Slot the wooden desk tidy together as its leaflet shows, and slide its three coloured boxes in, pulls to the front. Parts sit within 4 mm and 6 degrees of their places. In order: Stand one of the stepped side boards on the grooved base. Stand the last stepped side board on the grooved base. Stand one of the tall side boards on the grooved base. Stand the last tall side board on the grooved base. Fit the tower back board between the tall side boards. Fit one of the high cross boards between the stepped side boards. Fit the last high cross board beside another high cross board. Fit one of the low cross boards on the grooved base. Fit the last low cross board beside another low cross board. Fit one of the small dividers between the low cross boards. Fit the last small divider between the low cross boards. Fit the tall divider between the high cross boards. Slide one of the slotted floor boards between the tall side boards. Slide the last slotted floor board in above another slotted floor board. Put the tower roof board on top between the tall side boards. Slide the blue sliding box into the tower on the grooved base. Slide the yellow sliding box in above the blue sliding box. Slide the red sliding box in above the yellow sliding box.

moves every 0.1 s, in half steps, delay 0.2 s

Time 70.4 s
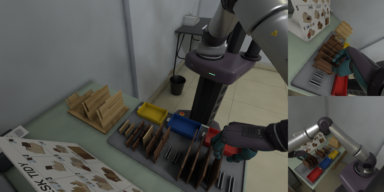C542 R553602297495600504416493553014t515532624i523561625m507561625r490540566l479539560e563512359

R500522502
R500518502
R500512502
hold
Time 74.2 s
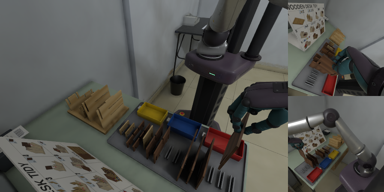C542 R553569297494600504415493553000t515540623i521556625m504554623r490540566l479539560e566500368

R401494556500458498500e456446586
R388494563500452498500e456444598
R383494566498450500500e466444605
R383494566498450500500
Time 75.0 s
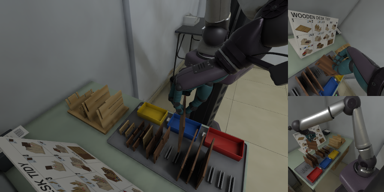C542 R519568315494600500400494506000t515540623i521556625m504554623r490540566l479539560e557484398

R381494566498450500500
R381494566498450500500e484488574
R381494566498450500500e475496570
R381492566498450500500e463504569
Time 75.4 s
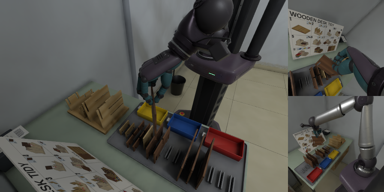C542 R499568325495600498403495477000t515540623i521556625m504554623r490540566l479539560e555480411

R381494566498448500500
R381494566498448500500
R379494567498450500500
R379494567498450500500e393562599
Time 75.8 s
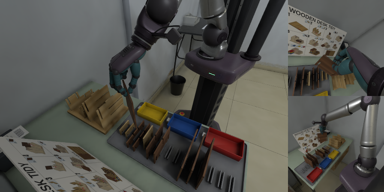C542 R480567335497600497413495450000t515540623i521556625m504554623r490540566l479539560e548482422

R379492567498450500500
R379492567498448500500
R379492567496448501500
R383498566496450501500
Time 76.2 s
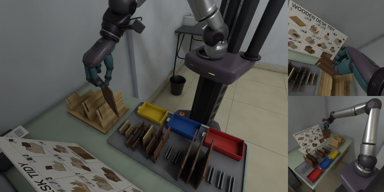C542 R462567344498600496428496431000t515540623i521556625m504554623r490540566l479539560e535490434

R392508562498454500500
R420528548498466500500
R451544530500478500500
R478538514500488500500
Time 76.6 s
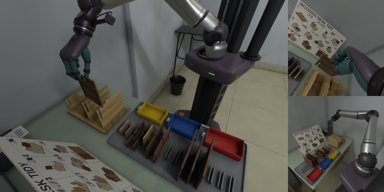C542 R442567356500600494451494413000t515540623i521556625m504554623r490540566l479539560e515512447

hold
hold
hold
hold
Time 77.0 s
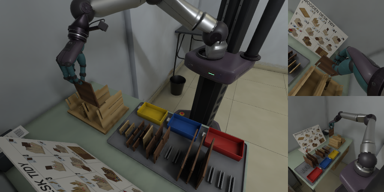C542 R439572357500600494456494410000t515540623i521556625m504554623r490540566l479539560e512517448

hold
hold
R505498497
hold
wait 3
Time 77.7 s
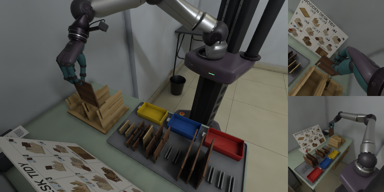C542 R439572357500600494456495410000t515540623i521556625m504554623r490540566l479539560e512517448

R502502502498500502500
R500506502
R500510502498498502500
R502514502
R502514502
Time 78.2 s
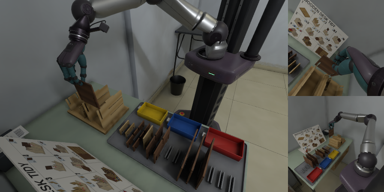C542 R439573357499600493456494410000t515540623i521556625m504554623r490540566l479539560e512517448

R502512502e495512505
R502508502
R502508502
hold
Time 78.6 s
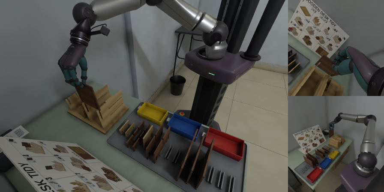C542 R439576357499600493457493410000t515540623i521556625m504554623r490540566l479539560e511519449

hold
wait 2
R502506500
R502514500
R504530499
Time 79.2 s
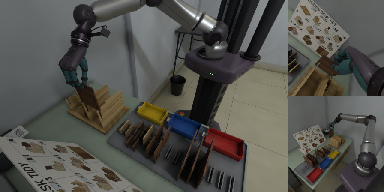C542 R439577357499600493457493410000t515540623i521556625m504554623r490540566l479539560e511519449

R504542499
R504550501
R502550502
R502544502
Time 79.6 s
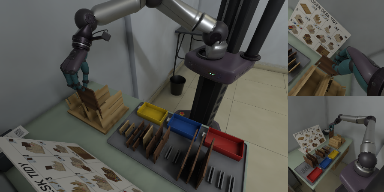C542 R439582357499600493457494410000t515540623i521556625m504554623r490540566l479539560e510521450

R502536502
R502522502
hold
hold
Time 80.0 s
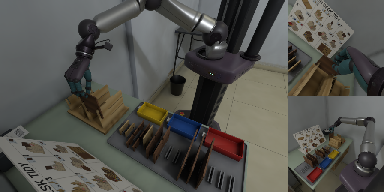C542 R439589357499600493457493410000t515540623i521556625m504554623r490540566l479539560e509524450

R502498500
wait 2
R500500500
R500500500498500500500
R500502500
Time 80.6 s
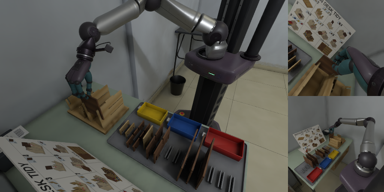C542 R439590357499600493457493410000t515540623i521556625m504554623r490540566l479539560e508524450

hold
R502502502
R504500501
R507500503
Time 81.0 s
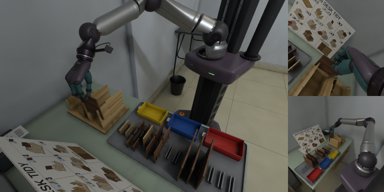C542 R438591357499600492457493410000t515540623i521556625m504554623r490540566l479539560e508525450

R507500503
hold
hold
R500500500
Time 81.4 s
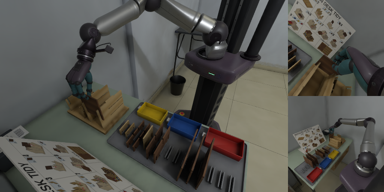C542 R439591357499600492457493410000t515540623i521556625m504554623r490540566l479539560e508525451

R500500498
hold
R502500500
R502500502
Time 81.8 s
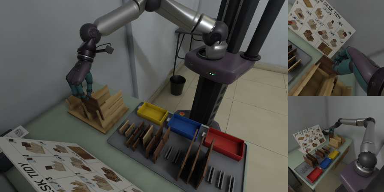C542 R439591357499600492457493410000t515540623i521556625m504554623r490540566l479539560e508525450

hold
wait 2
R502512500
R502528502
R502540502
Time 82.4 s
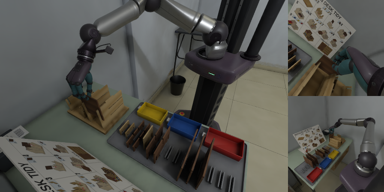C542 R439592357499600492457493410000t515540623i521556625m504554623r490540566l479539560e508525450

R502542502e489528504
R504542501e489530504
R504542501498500498500e489530504
R502538502
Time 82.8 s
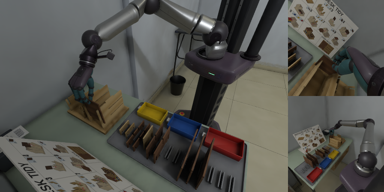C542 R439599357499600492457493410000t515540623i521556625m504554623r490540566l479539560e507529451

R502534502
R502524502
R502516500
hold
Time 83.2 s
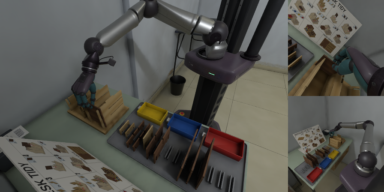C542 R439604357500600491457492410000t515540623i521556625m504554623r490540566l479539560e506532451

hold
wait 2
Rt498496500i499503500m500503500
R502498502t498497499
Rt499497499i499503500m501503500
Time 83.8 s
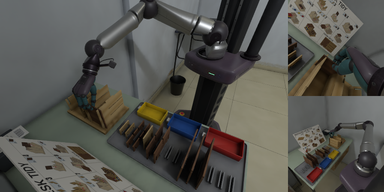C542 R439606357500600491457492410000t515540623i521556625m504554623r490540566l479539560e505533451

Rt500497499i500503500m501503500
Rt499498501i501503500m500504501
hold
Rm499502501
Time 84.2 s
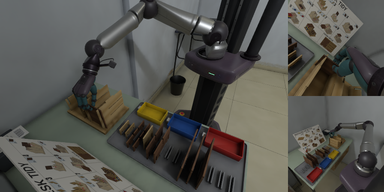C542 R439606358500600491457492410007t514536622i520560625m505558623r490540566l479539560e505533451

Rt499500501m499500501
hold
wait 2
R502474500t503497500i502499500m502501500
R508448498500496500500
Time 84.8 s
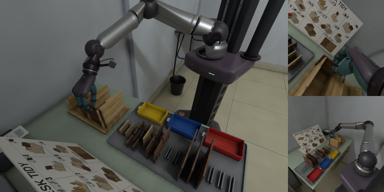C542 R439606358500600491457492410011t512535624i521562625m504561625r490540566l479539560e505533451

R524428489500486502500t502498500m502501500
R547428481502474502500
R570454470502464502500
R583484465502456502500
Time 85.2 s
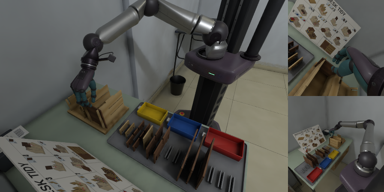C542 R442597356500600492463492408014t515532624i523561625m506562625r490540566l479539560e507529452

R590506462502452502500e490526500
R592516461502450502500
R592518459502450502500
R592518459502448502500
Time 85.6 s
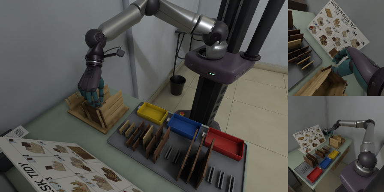C542 R455596350501600493487493401014t515532624i523561625m506562625r490540566l479539560e506531452

R592518459502448502500
R592518461502450502500
R594518461502450502500
R594518461502450502500
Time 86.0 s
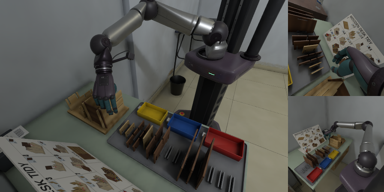C542 R470599344501600495517495402014t515532624i523561625m506562625r490540566l479539560e504535449

R592518461502450502500e484528460
R592518461502450502500e486526458
R592518461502450502500e486524450
R592518461502450502500e487522443
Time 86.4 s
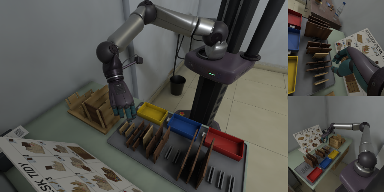C542 R485602337501600497544497410014t515532624i523561625m506562625r490540566l479539560e502538443

R594518461502450502500e488522439
R592518461502450502500e489524435
R592522461502450502500
R588524462502452502500
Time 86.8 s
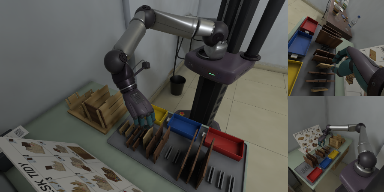C542 R500606330501600499567499426014t515532624i523561625m506562625r490540566l479539560e500542434

R571534470502460502500
R551542480502472502500
R529536490
hold
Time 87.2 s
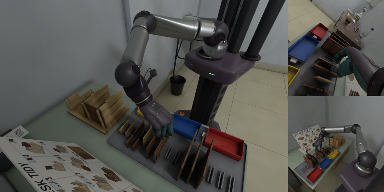C542 R512611325500600500583500444014t515532624i523561625m506562625r490540566l479539560e499545424

hold
hold
hold
hold
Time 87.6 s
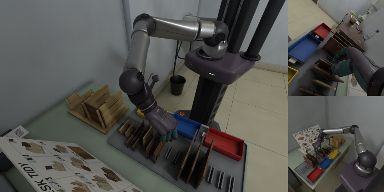C542 R514614324500600500584501446014t515532624i523561625m506562625r490540566l479539560e499546422

hold
R500498502
R498498502
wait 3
R498510502
R498522502
R498530502
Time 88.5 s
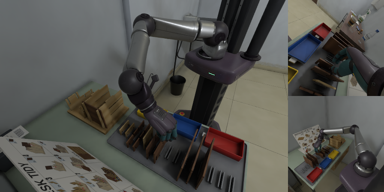C542 R514614324500600500584501446014t515532624i523561625m506562625r490540566l479539560e499546422

R500528502
R500524502
R500520502498500498500
R500514502
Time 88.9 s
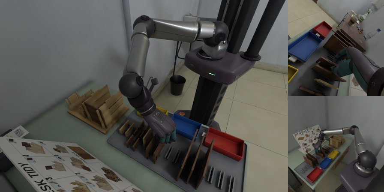C542 R513618325500600500584501446014t515532624i523561625m506562625r490540566l479539560e499549422

hold
hold
hold
Rt500505500i498497500m499497500
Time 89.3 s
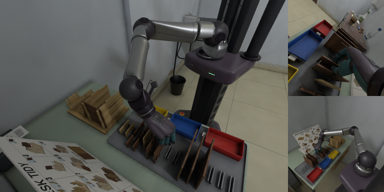C542 R513621325500600500584499446014t515532624i523561625m506562625r490540566l479539560e498550422

Rt500506500m499496499
Rt501507500m499495499
Rt501507499i500496500m499495499
Rm499495499
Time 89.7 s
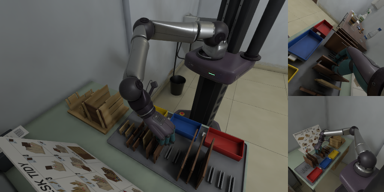C542 R513621325500600499584499446006t515537624i521558625m505559625r490540566l479539560e498550422

Rt501507498i500495499m499495498
Rt501509497i499494498m500494497
Rt501511496i498494498m500494497
Rt501513496
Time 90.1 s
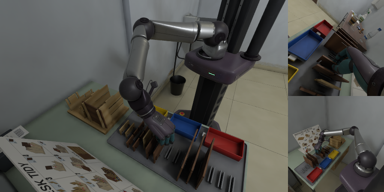C542 R513621325500600499584499446001t516539624i522556625m504555624r490540566l479539560e498550422

Rt501514495i499494498m500494497
hold
hold
hold
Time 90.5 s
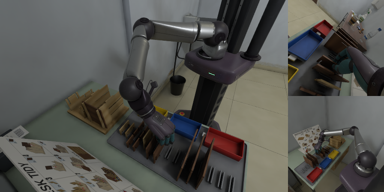C542 R513621325500600500584499446000t515540624i520556625m504555624r490540566l479539560e498550422

hold
hold
R502482502
R502460502e502484500
R502430502e504468501
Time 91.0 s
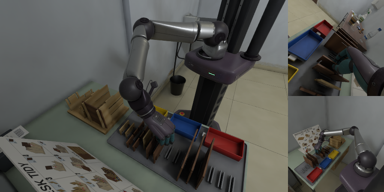C542 R513621325500600500584499446000t515540624i520556625m504555624r490540566l479539560e498550422

R500406502e507456505
R500390502e509450504
R500384502e511448502
R502398502e510454500
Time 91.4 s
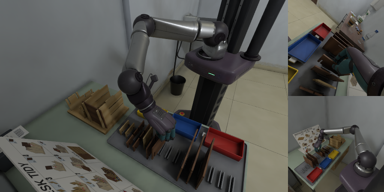C542 R513612325500600499584500446000t515540624i520556625m504555624r490540566l479539560e499546423

R502420502e510464498
R502450502e505480497
hold
hold
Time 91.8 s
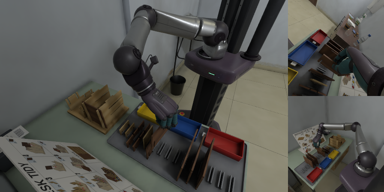C542 R513594325500600499584500446000t515540624i520556625m504555624r490540566l479539560e501537424

hold
hold
R480494512500508500500
R456488525500518500500
